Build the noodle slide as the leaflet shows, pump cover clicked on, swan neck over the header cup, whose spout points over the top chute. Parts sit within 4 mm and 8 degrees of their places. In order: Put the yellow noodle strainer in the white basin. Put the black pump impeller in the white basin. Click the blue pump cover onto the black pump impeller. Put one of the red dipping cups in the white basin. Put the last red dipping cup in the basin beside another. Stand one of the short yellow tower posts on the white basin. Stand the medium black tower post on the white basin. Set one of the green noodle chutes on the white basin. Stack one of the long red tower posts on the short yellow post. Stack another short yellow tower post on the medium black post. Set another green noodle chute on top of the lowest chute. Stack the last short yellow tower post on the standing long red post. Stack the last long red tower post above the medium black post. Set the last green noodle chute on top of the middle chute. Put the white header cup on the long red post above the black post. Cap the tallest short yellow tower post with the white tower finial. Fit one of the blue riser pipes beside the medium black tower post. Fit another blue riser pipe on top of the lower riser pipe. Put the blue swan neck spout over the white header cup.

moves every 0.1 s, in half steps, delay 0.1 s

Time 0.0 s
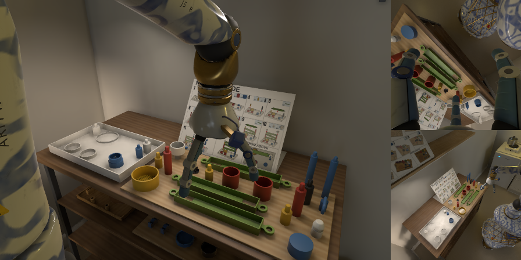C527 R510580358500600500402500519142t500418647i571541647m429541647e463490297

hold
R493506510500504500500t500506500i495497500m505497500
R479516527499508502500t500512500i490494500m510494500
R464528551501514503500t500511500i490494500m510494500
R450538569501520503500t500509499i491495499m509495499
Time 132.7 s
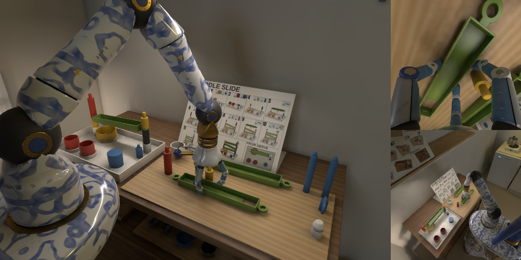C527 R510636418500600500549500587060t500462647i532520647m467520647e468506404

Rt500508497i493493497m507494497
Rt500510498m508494498
Rt500511498i492492498m508493499
Rm506493499
hold
Ri494492498m504493498
R500496500
R500478500
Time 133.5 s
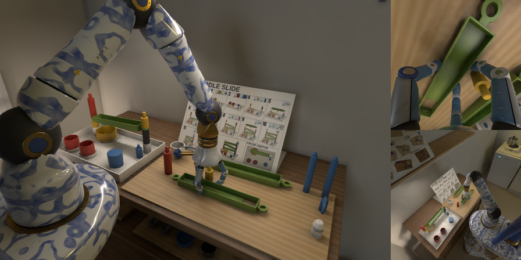C527 R510636418500600500549500587056t500461647i530519646m471518646e468506404

R500456500i496492498m504492498
R500436500e464464487
R500420500e455458483
R499404502
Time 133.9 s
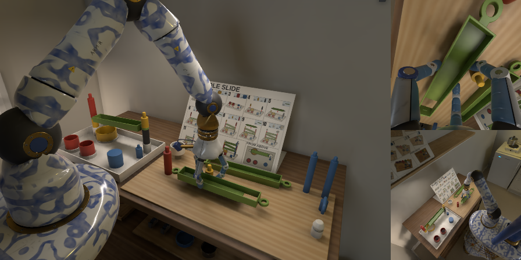C527 R510628418500600500549500587056t500461647i530518646m470518646e463501402

R494392503i497491498m503492498
R483392516
R467400528
R449418545
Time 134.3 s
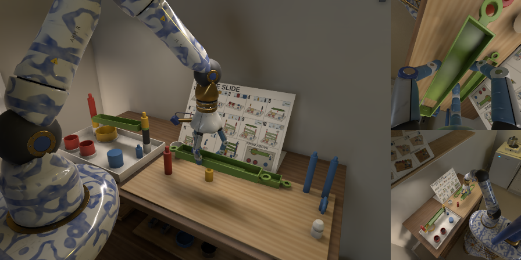C527 R509606420500600501549499587056t500461647i530518646m470517646e452490395

R432438559m502492499
R422462570499500502500
R418480574501502503500
R416488573
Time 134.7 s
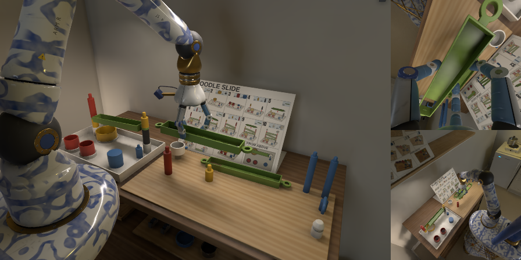C527 R493592434500600500549500587057t500460647i530518646m470517646e439485391

R413488574
R413488574
R415488575501500503500
R415490575
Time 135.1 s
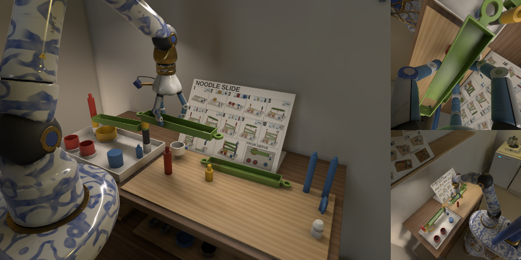C527 R477590448499600501550500587057t500460647i530517646m470517646e434485393

R415490575
R413490574e468514531
R415488575e467516532
R415490575503500504500e471518534
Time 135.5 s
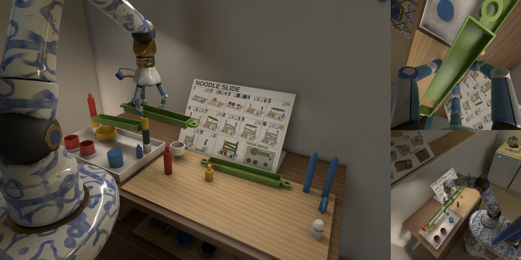C527 R458588464499600501550500586057t500460647i530518646m470517646e428487399

R416490573t500512497i498492499
R416490573
R413488574
R415490575
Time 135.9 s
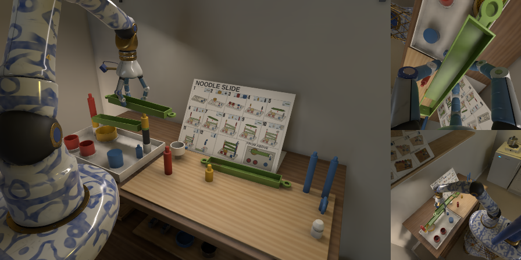C527 R440585481497600501550500586057t500460647i530518646m470517646e421492407

R419492572
R420496571503500504500
R425502564
R445514548
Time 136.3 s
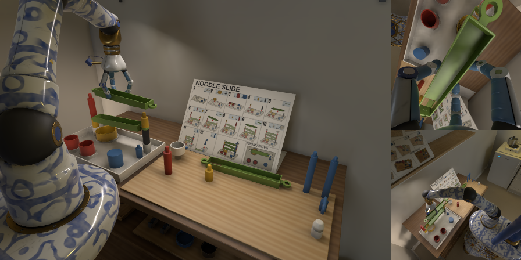C527 R420584498496600502550500586057t500460647i530517646m470517646e414503420

R465522531
R485516515
hold
hold
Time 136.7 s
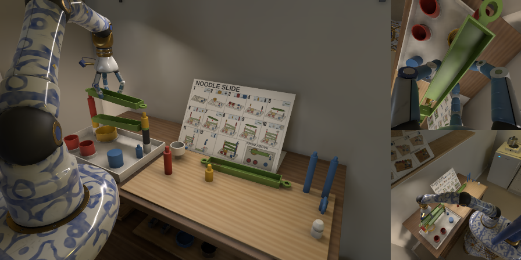C527 R413587504496600502550500586057t500460647i530517646m470517646e412507423

hold
hold
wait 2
R502498501
hold
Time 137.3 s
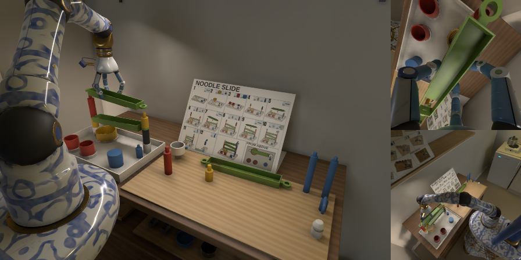C527 R413587504496600503550500586057t500460647i530517646m470517646e413507423

hold
hold
R501506498502500501500
R500514500501500503500
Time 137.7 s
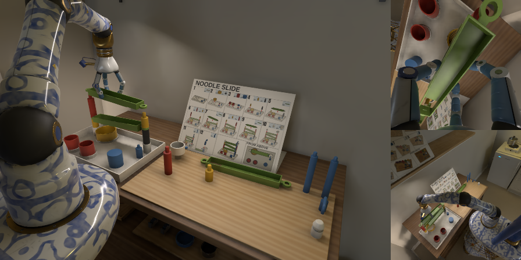C527 R413587504496600503550500586057t500460647i530517646m470517646e413507423

R500514500501500503500
R500514500
R498510499
R498510499
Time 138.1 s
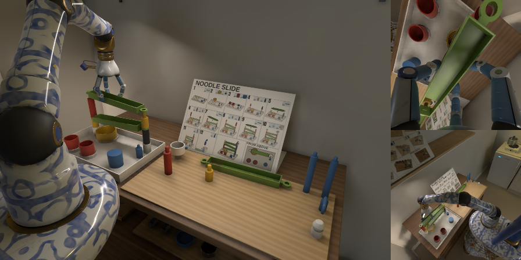C527 R413591504494600503550500586057t500460647i530517646m470517646e413508423

R500510500
R500508500
R501504498
hold
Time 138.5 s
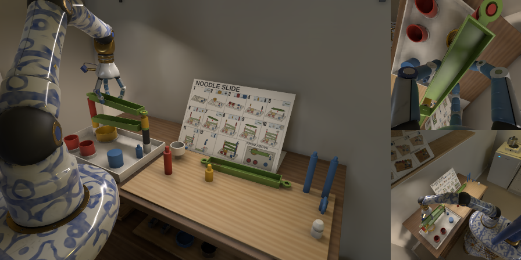C527 R413593504494600503550500586057t500460647i530517646m470517646e413508424

hold
hold
R499506502
R497514501
R497518501
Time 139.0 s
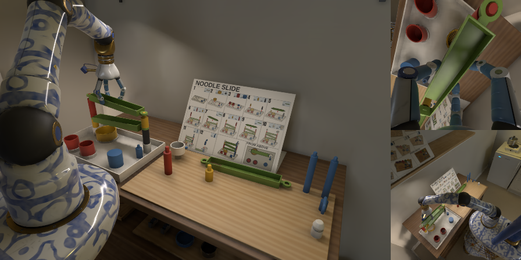C527 R413594505494600503550500586057t500460647i530517646m470517646e413509424

R500516500t500510498i498495499m502495499
Rt500503500i499498500m500498500
Rt500499500i501500500m499500500
Rt500499500i501500500m499500500
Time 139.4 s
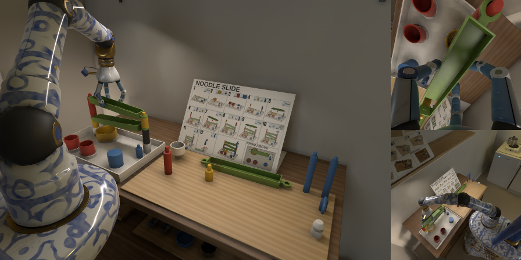C527 R413596505494600503550500586059t500458647i531518646m470518646e413509425

Rt500498500i502501500m498501500
Rt500498500i503501500m497501500
Rt500495500i507504500m492504500
Rt500491499i511506500m488506500
Rt500494499
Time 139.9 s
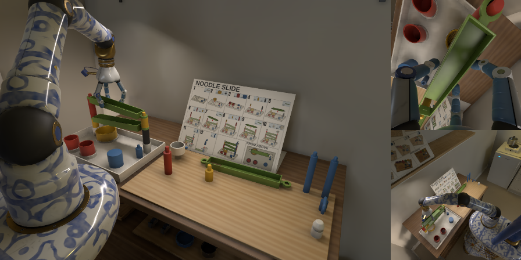C527 R413597505494600503550500586069t500454647i535521646m464520646e413509425

Ri506503500
R500496500
R500478500m499501500
R501458498
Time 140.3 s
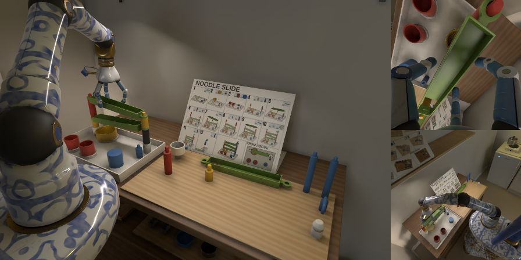C527 R413596505494600503550500586083t500450646i543525646m457524646e413509425

R508446493
R522446484t500503500i498498500m503499500
R549464463501500498500t500509500i493496500m508496500
R576486443502500496500t500512500i489494500m510494500
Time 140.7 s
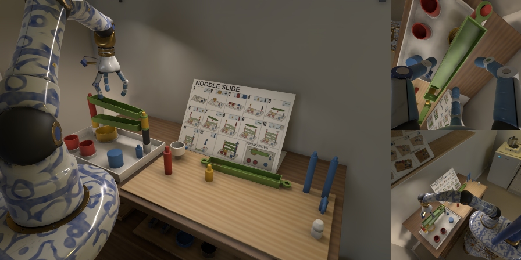C527 R418585501495600504550499586077t500453646i541523646m459524646e415502419

R589500434502500496500t500512500i490494500m510494500
R592508433502502496500t500511500i490494500m510494500
R590514432503502495500t500511500i490494500m510494500e521466457
R590514432503500495500t500502499i496498499m504498499e519470460
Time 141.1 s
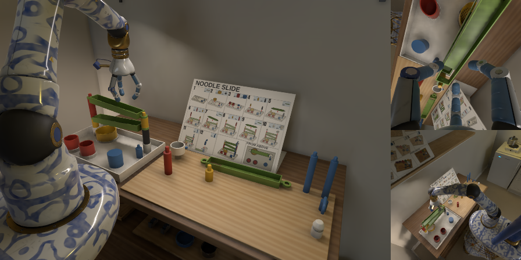C527 R435586488497600506551496586052t500467646i530517646m470517646e420495411

R590514432502500496500t500501500i499500500m501500500
R592514433502500496500i500500501m501500500
R590514432501500494500t500504500i495497499m505497499
R588514433501500494500t500501500i499499500m501499500
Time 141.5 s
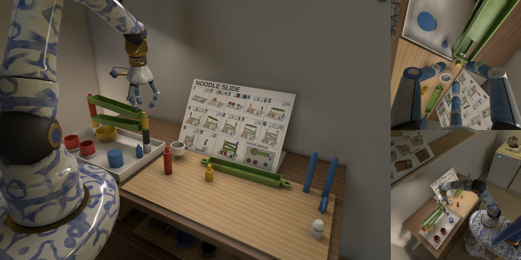C527 R458590471500600509550492586043t500470646i525515646m475515646e427488401

R589514434502500496500t500501500i498499500m501499500
R592514433502500496500t500504499i495497499m504497499
R590514432503500495500t500501500i499500500m500499500
R589514434503500495500t500503500i496497499m504497499
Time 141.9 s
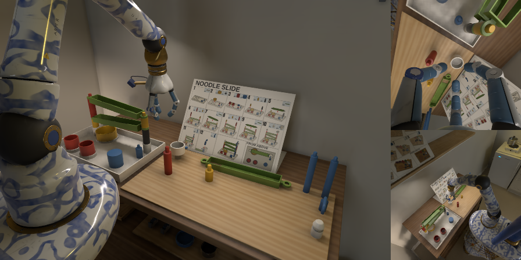C527 R474592459503599511550489586036t500473646i522513646m477513646e432486397

R590514432503502495500t500499501i502501501m499501501
R592514433503502495500
R589518434m498502501
R586524437502500496500
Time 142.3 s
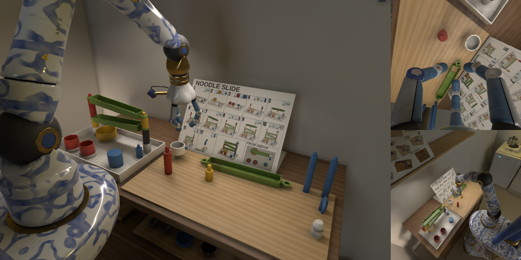C527 R494596444506599513550486585037t500473646i523513646m477513646e440486393

R577538444503500495500
R567552450
R552566462500500496500
R534574475
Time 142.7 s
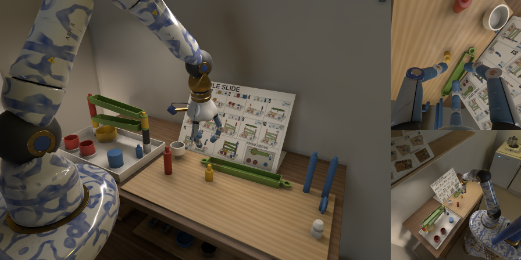C527 R511607432508599515550483585038t500473647i523513647m476514646e453490394

R516568486
R506552494e526524519
R501528498e512514511
Re503504504
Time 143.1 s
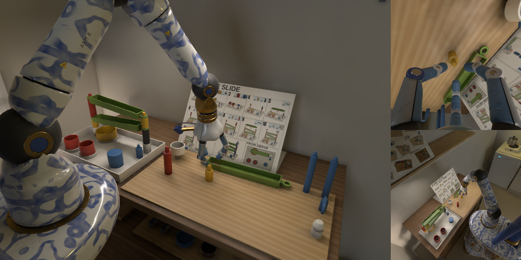C527 R513618430509599514550483585038t500473647i523513647m476514646e459495397

hold
R500500500
hold
hold
R499518502502500501500
